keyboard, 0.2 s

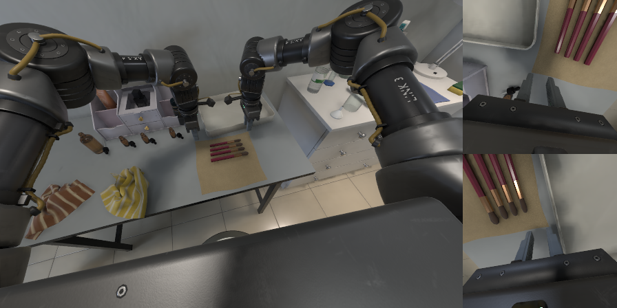R 72 490 493, 0 100 0, -24 0 97, 27. L -151 490 439, -1 100 0, 24 1 -97, 28. Base. Head -11 55. Camera 558, 0 82 57, 100 0 0

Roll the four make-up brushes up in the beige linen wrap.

R> a2 f21 s3 L> d5 f22 s3
